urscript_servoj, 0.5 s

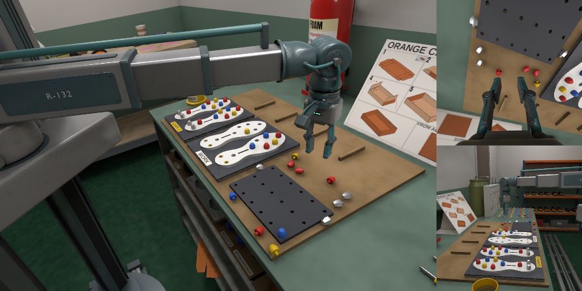R joints -31 88 123 120 1 -88 -44, 649 363 121, -1 1 -100, -96 26 1, 32. Torso joints 706. Base. Camera 714 -234 525, -42 73 -54, 89 43 -12
servoj([-0.5405, 1.5322, 0.123, 0.120, 0.0096, -1.5373, -0.7650])
rq_move(170)
set_torso([0.706])
set_base([0.000, 0.000, 0.0000])

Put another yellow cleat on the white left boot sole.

servoj([-0.5419, 1.5321, 0.123, 0.120, 0.0067, -1.5371, -0.7634])
set_base([-0.014, 0.012, -0.0517])
